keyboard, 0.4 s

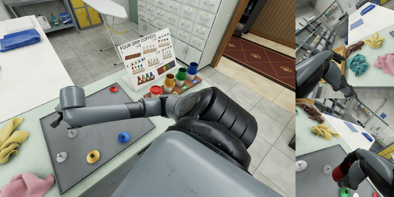R -347 523 310, -1 100 -1, -86 -1 50, 46, tips 16 16 123, 26 79 124, 6 78 125, -14 42 56. L -586 295 -209, 1 100 0, 89 -1 -46, 96, tips 17 13 122, 29 -106 123, 6 -107 125, -18 -107 121. Base. Head -52 50. Camera 659, 0 77 64, 100 0 0

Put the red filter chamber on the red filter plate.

R> d82 r17 w48 e12 x15
